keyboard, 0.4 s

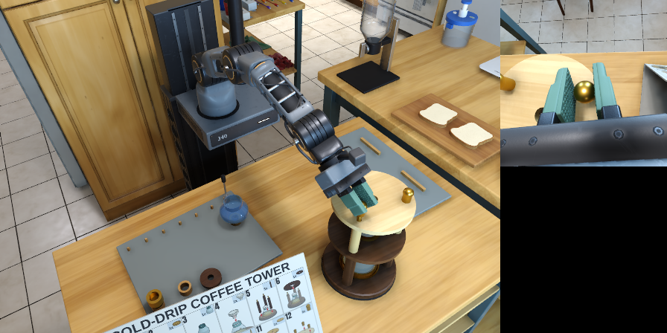R 193 642 541, 51 57 -64, -79 0 -62, 23. Base. Camera 1837, -5 69 72, 100 7 0

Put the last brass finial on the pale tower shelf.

> f17 x22
